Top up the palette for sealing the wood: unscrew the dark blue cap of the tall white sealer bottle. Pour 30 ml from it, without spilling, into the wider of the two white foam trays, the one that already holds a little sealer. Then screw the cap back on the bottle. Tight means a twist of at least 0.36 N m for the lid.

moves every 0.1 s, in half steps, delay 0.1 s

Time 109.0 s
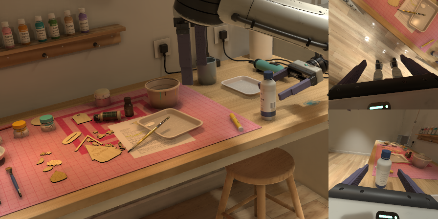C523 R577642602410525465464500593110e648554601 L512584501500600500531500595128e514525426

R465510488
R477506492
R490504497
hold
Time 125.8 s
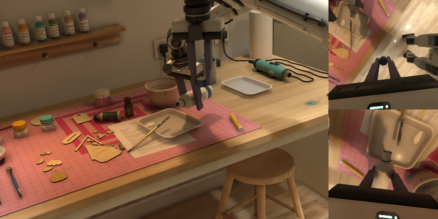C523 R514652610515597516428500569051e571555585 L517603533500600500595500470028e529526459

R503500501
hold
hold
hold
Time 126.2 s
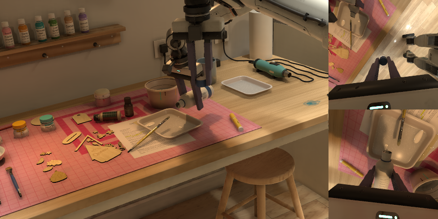C523 R514652610516597517428500569051e570555584 L517603533500600500595500470028e529526459

hold
hold
R500498500502500499500
R500498500501500497500
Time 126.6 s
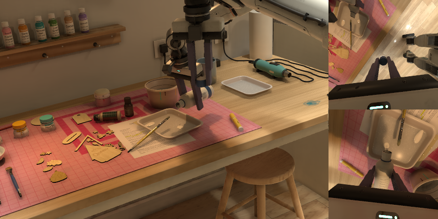C523 R514652610516597517428500569051e570555584 L517603533500600500595500470028e529526459

R500498500501500497500
R500500500503500497500
hold
hold
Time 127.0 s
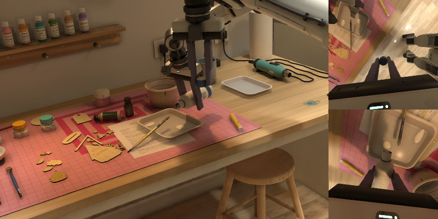C523 R514652610518596519428500569051e569556583 L517603533500600500595500470028e529526459

R500498500
hold
hold
hold
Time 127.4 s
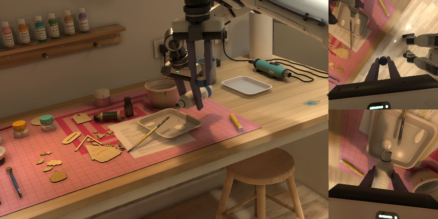C523 R514652610519596519428500569051e568556582 L517603533500600500595500470028e529526459

hold
hold
hold
R500498500502500499500
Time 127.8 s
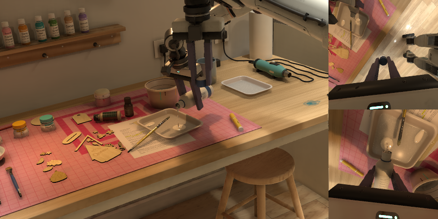C523 R514652610519596519428500569051e568556582 L517603533500600500595500470028e529526459

hold
hold
hold
hold
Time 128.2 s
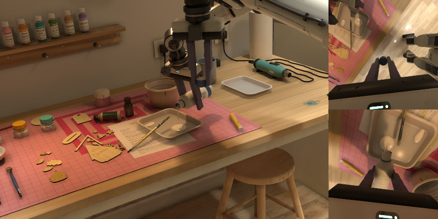C523 R514652610519596520428500569051e568556582 L517603533500600500595500470028e529526459

hold
hold
hold
hold
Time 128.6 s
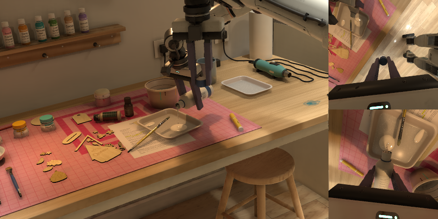C523 R514652610519596520428500569051e568556582 L517603533500600500595500470028e529526459

hold
hold
hold
R502500499502500499500
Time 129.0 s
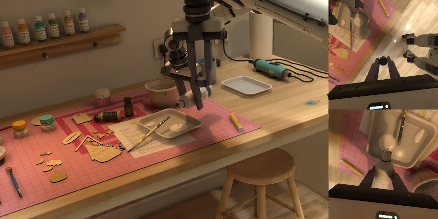C523 R514652610519596520428500569051e568556582 L517603533500600500595500470028e529526459

hold
hold
R498498501499500498500
hold
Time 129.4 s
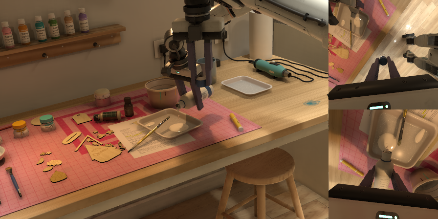C523 R514652610519596520428500569051e568556582 L517603533500600500595500470028e529526459

hold
hold
hold
hold
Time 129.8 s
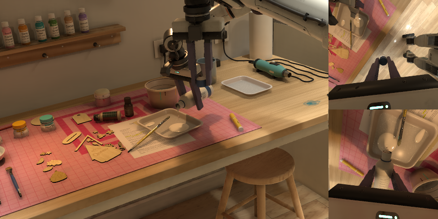C523 R514652610520596520428501569051e568556582 L517603533500600500595500470028e529526459

R500498500502500499500
Re505504502
hold
R503500501
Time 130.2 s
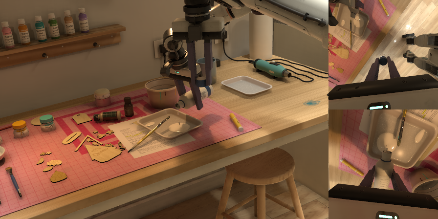C523 R514652610520596521428500569051e568557582 L517603533500600500595500470028e529526459

hold
hold
hold
hold
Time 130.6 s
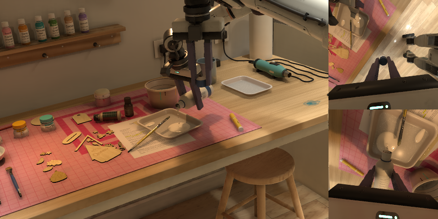C523 R514652610520596521428500569051e568557582 L517603533500600500595500470028e529526459

hold
hold
hold
hold
